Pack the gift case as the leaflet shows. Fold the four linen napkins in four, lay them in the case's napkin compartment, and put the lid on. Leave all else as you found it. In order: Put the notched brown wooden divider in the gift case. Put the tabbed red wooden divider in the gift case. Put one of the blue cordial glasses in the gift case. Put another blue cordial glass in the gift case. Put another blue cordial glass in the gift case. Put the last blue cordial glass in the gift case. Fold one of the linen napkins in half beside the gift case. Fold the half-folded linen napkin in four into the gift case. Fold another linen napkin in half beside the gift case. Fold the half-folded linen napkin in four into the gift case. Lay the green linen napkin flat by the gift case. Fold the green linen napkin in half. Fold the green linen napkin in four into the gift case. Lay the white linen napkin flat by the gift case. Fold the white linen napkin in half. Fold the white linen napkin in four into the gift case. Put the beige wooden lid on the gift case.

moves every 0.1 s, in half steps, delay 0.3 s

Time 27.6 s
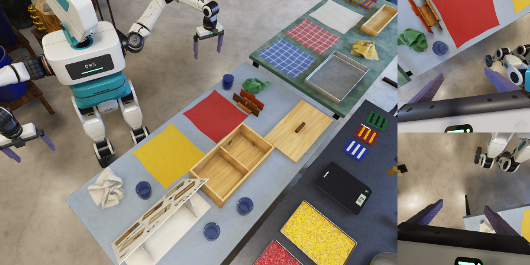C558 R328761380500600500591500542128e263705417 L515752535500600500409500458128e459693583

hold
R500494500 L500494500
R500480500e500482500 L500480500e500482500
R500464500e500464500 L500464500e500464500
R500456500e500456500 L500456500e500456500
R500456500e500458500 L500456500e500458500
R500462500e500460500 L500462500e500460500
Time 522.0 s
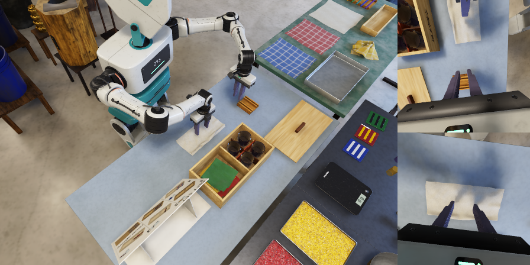C558 R508799439500600500572500569058e462703387 L555770475500600500428501570022e542710549

R500512502
R500506500
hold
hold
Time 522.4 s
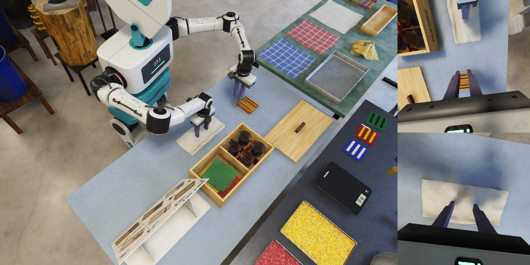C558 R508804439500600500570500571058e463705388 L555770475500600500428501570022e542710549

R500500500
hold
R500502500
R500504500
hold
R500502500
R500504500
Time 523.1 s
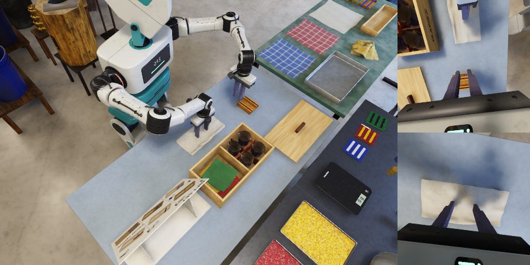C558 R508805439500600500570500571058e464705388 L555770475500600500428501570022e542710549

hold
R500502500
R500502500
R500504500
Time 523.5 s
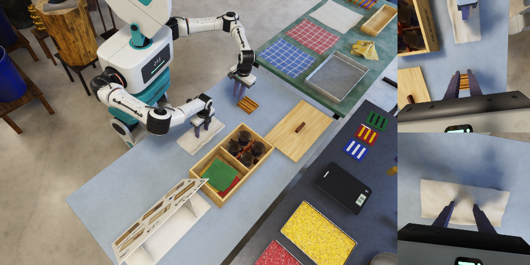C558 R508805439500600500570500571058e464706388 L555770475500600500428501570022e542710549

hold
R500502500
R500502500
hold
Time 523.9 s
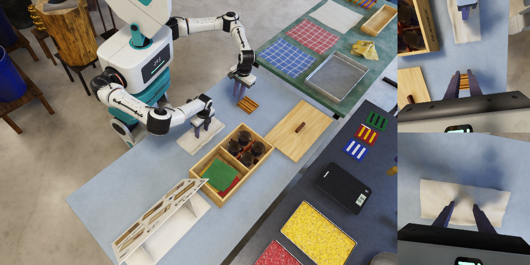C558 R508806439500600500570500571058e464706388 L555770475500600500428501570022e542710549

R500502500
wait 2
R500502500500500500491
R500504500
hold
R500504500500500500491
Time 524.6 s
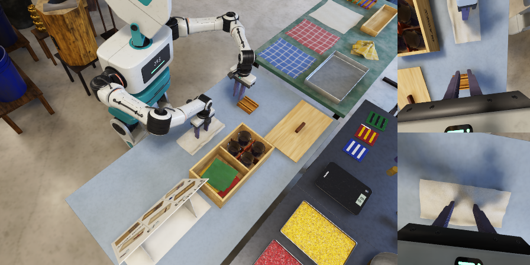C558 R508806439500600500570500571058e464706388 L555770475500600500428501570022e542710549

R500506500
R498506500500500500497
hold
hold
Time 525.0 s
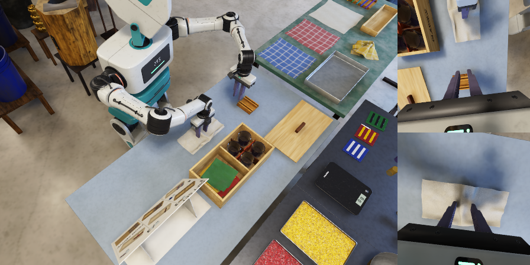C558 R508806439500600500570500571045e464706388 L555770475500600500428501570022e542710549

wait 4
R498506500500500500491
hold
hold
hold
R500506500500500500496
hold
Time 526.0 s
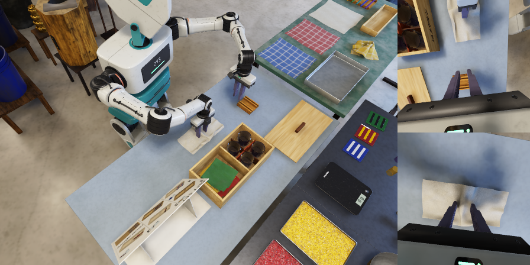C558 R508806439500600500570500571033e464706388 L555770475500600500428501570022e542710549

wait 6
R500506500500500500491
hold
hold
hold
R498506500500500502494
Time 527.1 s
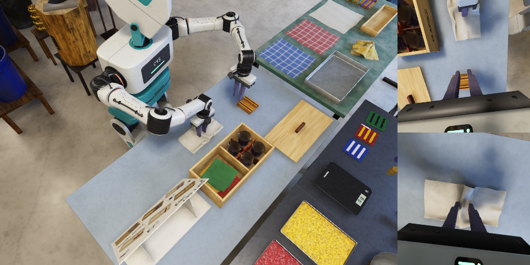C558 R508806439500600500570500571029e464706388 L555770475500600500428501570022e542710549

hold
R498506498500500500500
R498506498500500500497
hold
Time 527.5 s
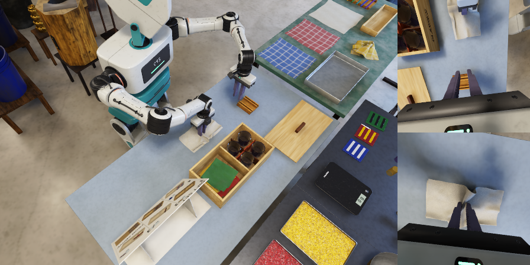C558 R508806439500600500570500571015e464706388 L555770475500600500428501570022e542710549

hold
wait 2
R498506500500500500495
hold
R498506498500500500497
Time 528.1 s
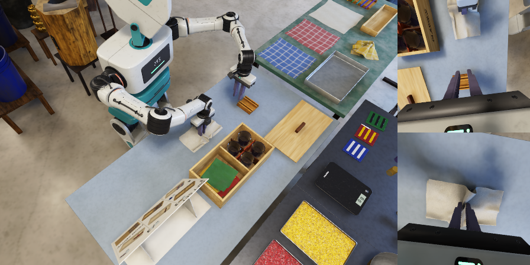C558 R508806439500600500570500571013e464706388 L555770475500600500428501570022e542710549

hold
hold
hold
R500508500500500502497
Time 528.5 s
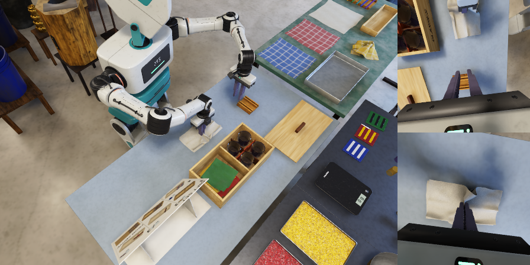C558 R508806439501600500570499571003e464706388 L555770475500600500428501570022e542710549

hold
hold
R498506498
hold
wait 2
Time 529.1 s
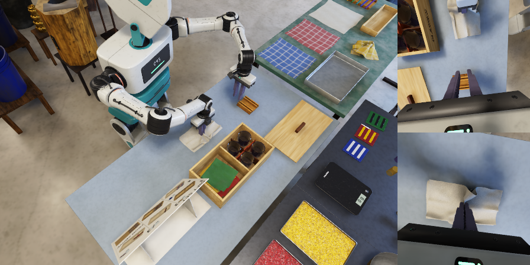C558 R508806439500600500570500571003e464707388 L555770475500600500428501570022e542710549

hold
R500490500
R498480500
R500466500500502500500
R500454498500504500500
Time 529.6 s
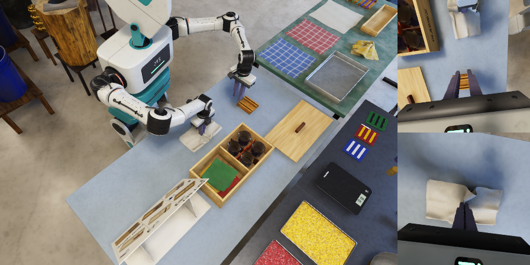C558 R508806439500600500570500571003e464706388 L555770475500600500428501570022e542710549

R500442500500504500500
R498438500498504500500
R500438500498504500500
R500438500500504502500
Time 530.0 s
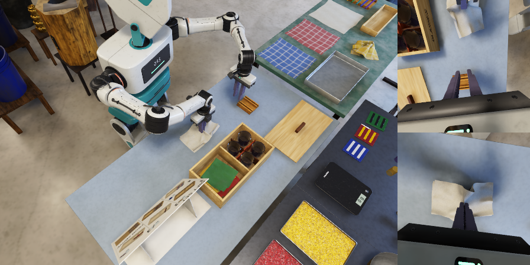C558 R508796439500600500572500570003e462701387 L555770475500600500428501570022e542710549

R500438500500504502500
R500438500500504500500
R500436500500504500500e488464503
R500438500e488464503
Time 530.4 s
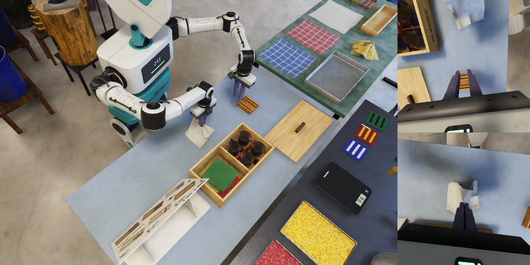C558 R508782439500600500574500567003e460694386 L555770475500600500428501570022e542710549

R502442498500504500500
R501448494500506500500
R503456488500508500500
R505462485500514500500
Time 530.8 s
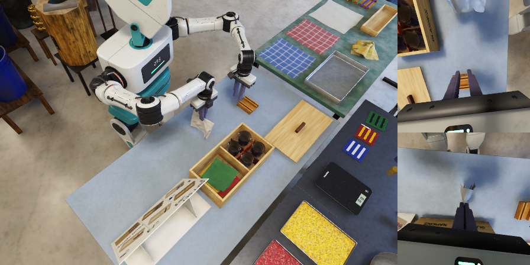C558 R508769439500600500576500565003e457687386 L555770475500600500428501570022e542710549

R506468481500518498500
R507476475500522498500
R509482471500524498500
R509486471500524498500
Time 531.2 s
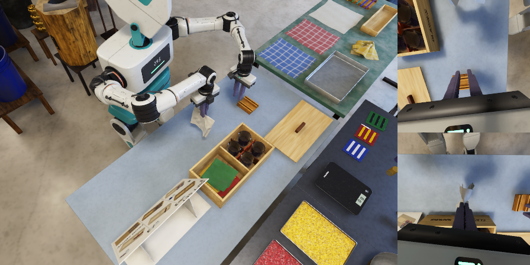C558 R509760436501600500582500558003e454683385 L555770475500600500428501570022e542710549

R509486471502522498500
R509486469502522498500
R509486469500524498500
R509486471500524496500
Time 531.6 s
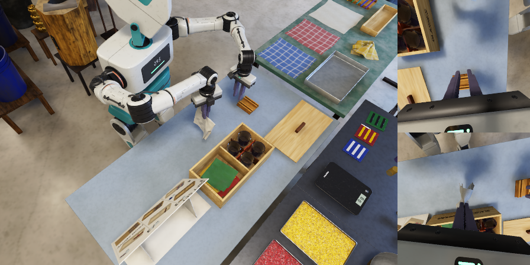C558 R511756430502600500590498542003e451682383 L555770475500600500428501570022e542710549

R507484471500522496500
R507484469500522498500e486488497
R509486469500524498500
R509486473500522498500
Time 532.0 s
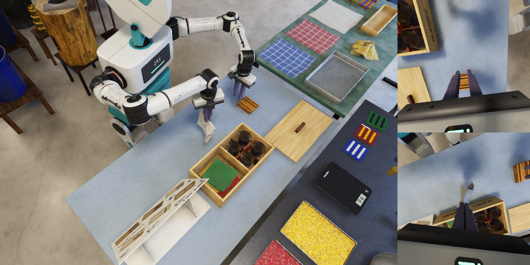C558 R513753423505600500596496526003e448680381 L555770475500600500428501570022e542710549

R504492483500514498500
R501498494
R500500500500500500500
hold
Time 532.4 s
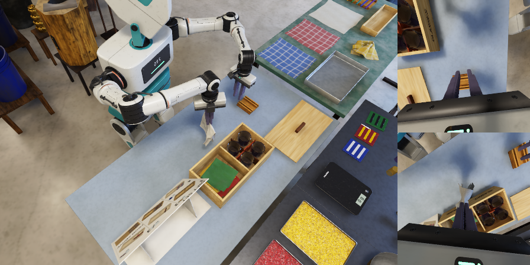C558 R515750418506600499599494511003e446679380 L555770475500600500428501570022e542710549

R502500498
R505494487500510500500
R507488475502520498500
R509486469502522496500
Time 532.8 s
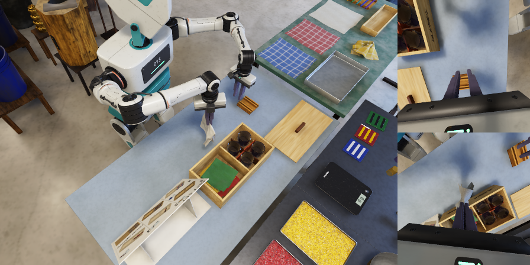C558 R515750417506600499599494511003e446679380 L555770475500600500428501570022e542710549

R509486467500522498500
R511486467500524498500
R514488464500524496500
R518492458497522494500
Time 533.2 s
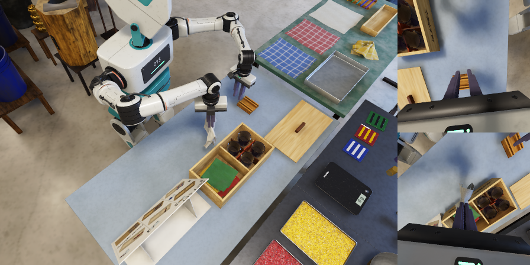C558 R516747411507600499600493496003e444678379 L555770475500600500428501570022e542710549

R521494454497522494500
R525496451497522492500
R527500447495522492500
R528500445495522492500e502498502
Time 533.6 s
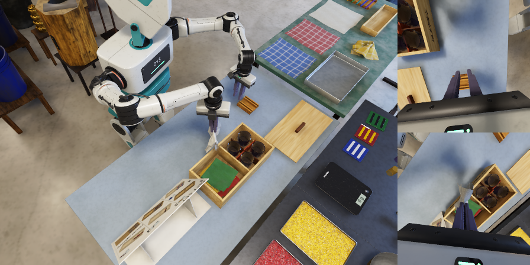C558 R520745402510599497597489479003e443678379 L555770475500600500428501570022e542710549

R529500447495522492500
R529498447495522492500
R528500445495520492500
R528500443495520492500
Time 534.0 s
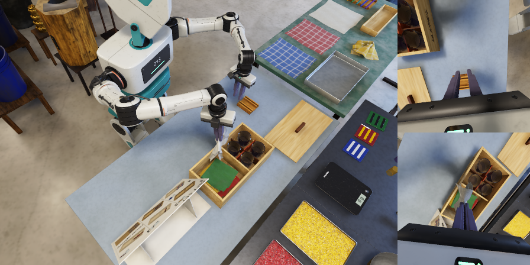C558 R526745391514599492591483463003e443679379 L555770475500600500428501570022e542710549

R528500445495522492500
R529500447495522492500
R528500445495522490500
R528502445495522490500
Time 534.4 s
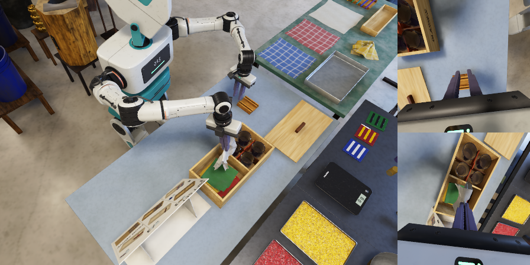C558 R533745379518597486583478449003e446681379 L555770475500600500428501570022e542710549

R527504449495520492500
R522512458497518494500
R517524466497516494500
R512538477
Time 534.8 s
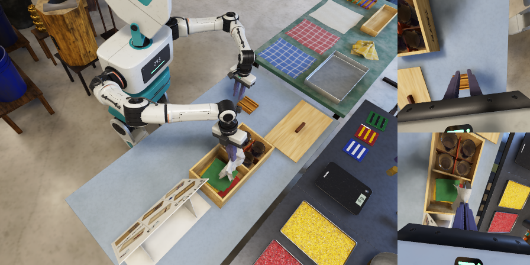C558 R539746367521596480573471438003e450683381 L555770475500600500428501570022e542710549

R507548487
R503550494
R500548498
R500536500
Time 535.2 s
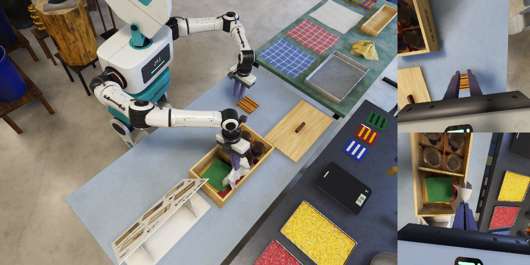C558 R541753361522595478567469433003e452688381 L555770475500600500428501570022e542710549

R500526502
R500512502
hold
hold
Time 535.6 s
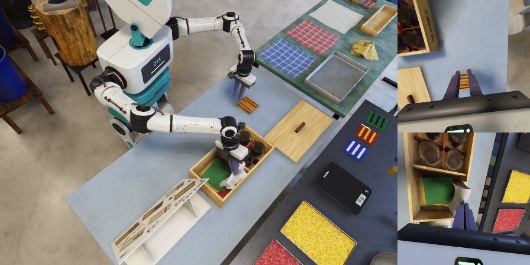C558 R542762361522595478568469433003e452691379 L555770475500600500428501570022e542710549

hold
R500500500
hold
hold
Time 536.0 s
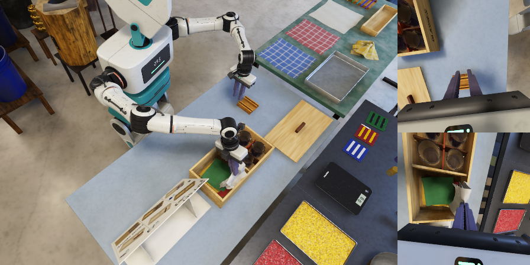C558 R542762361522595478568469433003e452692379 L555770475500600500428501570022e542710549

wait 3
R498498500
R494496503502502502500
R491494507
R489492509504500504500e496488502
R489492509504500504500
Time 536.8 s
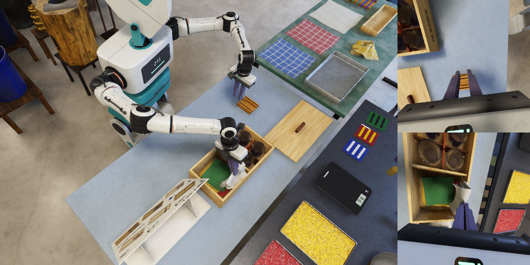C558 R541762362521595478567470433003e452691379 L555770475500600500428501570022e542710549

R489492509504500504500
R489494509504500504500
R491494507
R492496505502502502500
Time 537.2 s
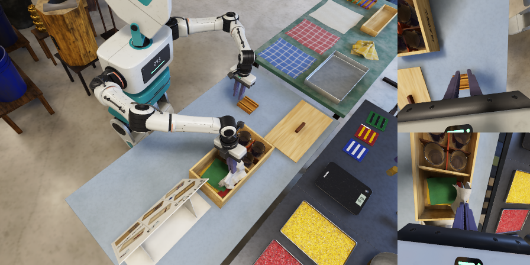C558 R539760364519596481568473432003e451689379 L555770475500600500428500570022e542710549

R494496503502500502500
R498498502
hold
hold
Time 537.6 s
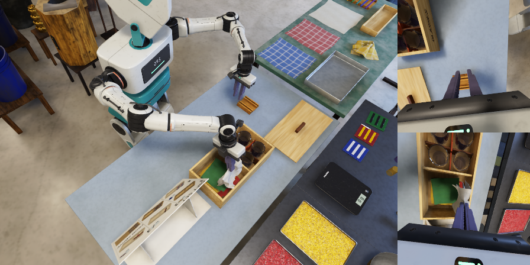C558 R537759365517597483568476431003e450689379 L555770475500600500428501570022e542710549

hold
hold
hold
hold
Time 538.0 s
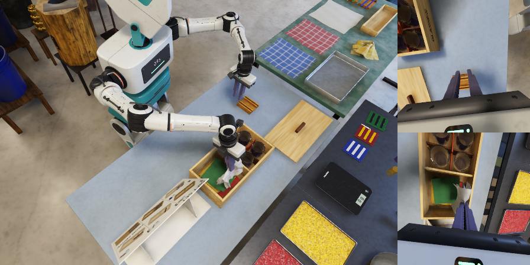C558 R537759365517597483568476431003e450689379 L555770475500600500428501570022e542710549

hold
hold
hold
R502504498
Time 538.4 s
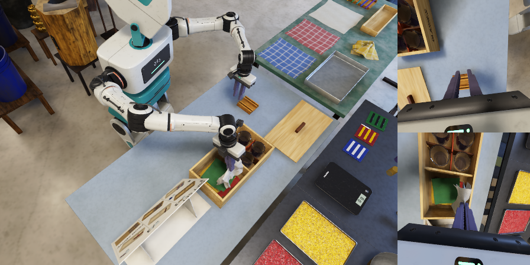C558 R537759365517597483568476431003e450689379 L555770475500600500428501570022e542710549

R504510496
R507516493498502498500
R509518491
R511522491498500496500
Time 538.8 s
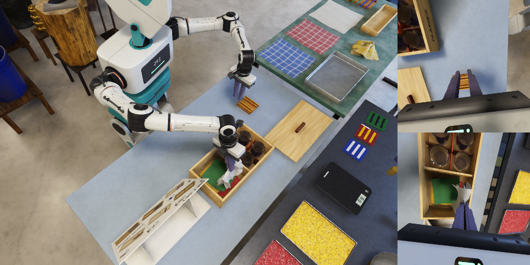C558 R537760365517597483569476431003e451689379 L555770475500600500428501570022e542710549

R511524491
R511524491498500498500
R511524491
R509524493
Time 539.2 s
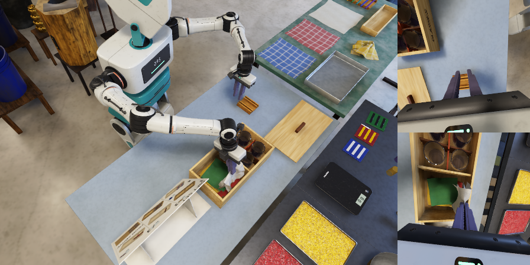C558 R539765363519596481568473431003e452692379 L555770475500600500428501570022e542710549

R506522495
R498520502
R491518511502500502500
R486516516
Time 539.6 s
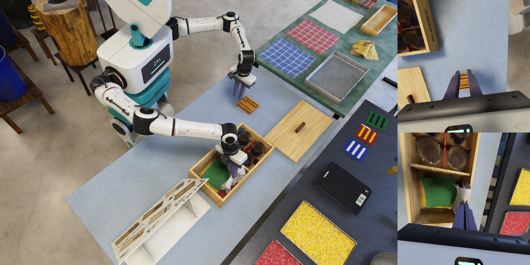C558 R541770361519596481568473431003e454695380 L555770475500600500428501570022e542710549

R482516518504500504500
R482516516
R484518516504500504500
R486520516
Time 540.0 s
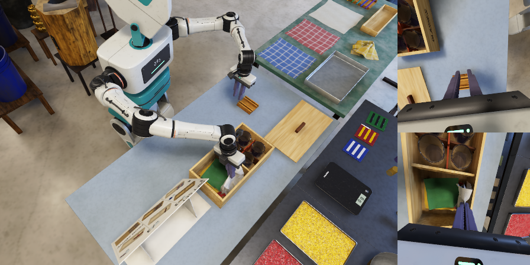C558 R538774364518597482568475431003e453696378 L555770475500600500428501570022e542710549

R484520516502500504500
R484520516502500504500
R484520516504500504500
R483520514
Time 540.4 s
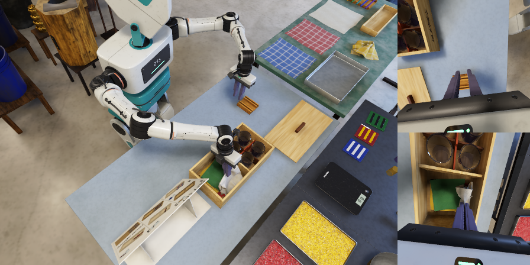C558 R535778367516598484569478431003e451696377 L555770475500600500428501570022e542710549

R483520514502500504500
R484520516502500504500
R486520518504500504500
R486520516
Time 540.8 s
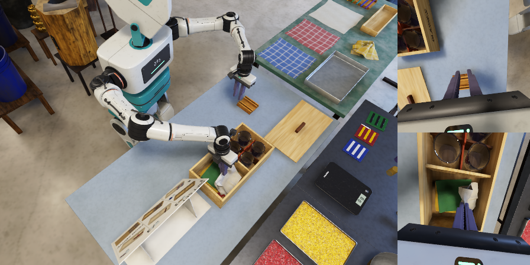C558 R531782370513598486569481430003e450697375 L555770475500600500428501570022e542710549

R486520516504500504500
R483520514
R484520516504500504500
R486520516504500504500
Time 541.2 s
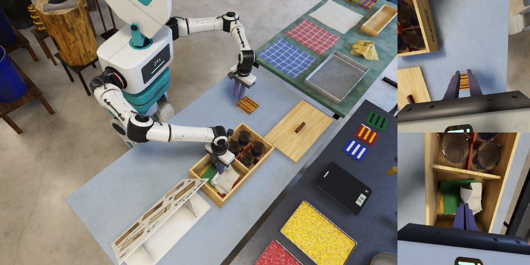C558 R528787374511599489570484430003e449699374 L555770475500600500428501570022e542710549

R486520516504500504500
R484520516502502504500
R484518516502502504500
R486516516504500504500e500500500
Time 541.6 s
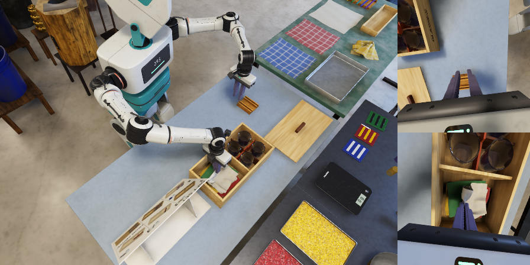C558 R525791377509599492570488430003e448700373 L555770475500600500428501570022e542710549

R487514511504500504500
R489510509502500504500
R491506509502500502500
R496502504
